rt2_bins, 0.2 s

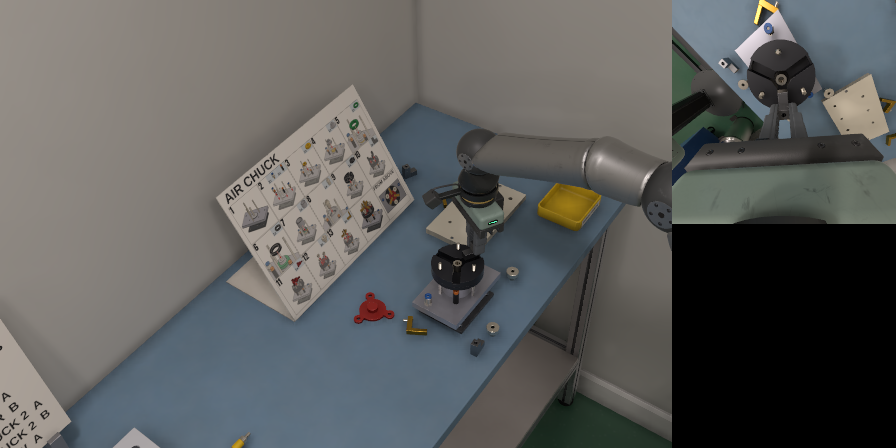R 621 110 153, 0 0 -100, 98 -18 0, 14. Base. Camera -197 790 1256, 64 -31 -70, -51 -85 -9

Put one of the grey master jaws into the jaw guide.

0 127 128 124 130 128 130 240 128 128 128
